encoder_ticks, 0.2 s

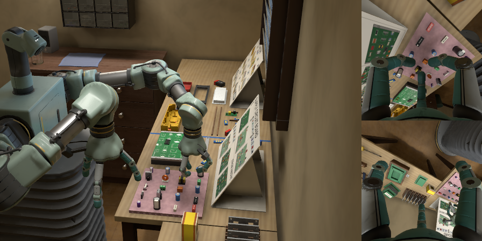R joints 118 60 -85 112 -123 146 89, 386 -321 316, 0 0 -100, 0 100 0, 142, tips 0 -82 147, 71 41 147, -71 41 147. L joints 99 15 -102 76 -110 99 -86, 565 55 118, 0 0 -100, -43 -90 0, 29, tips 0 23 133, 19 -11 133, -19 -12 133. Torso joints 296. Base. Camera 708 -1236 984, -12 88 -46, 99 14 0
3394,2732,1086,3320,652,3706,3061,142,0,-82,147,71,41,147,-71,41,147,3173,2215,884,2918,800,3173,1073,29,0,23,133,19,-11,133,-19,-12,133,296,0,0,2048

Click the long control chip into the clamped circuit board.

3394,2732,1086,3320,652,3706,3061,142,0,-82,147,71,41,147,-71,41,147,3109,2200,872,2893,777,3110,1064,29,0,22,132,19,-12,133,-19,-12,133,296,0,0,2048
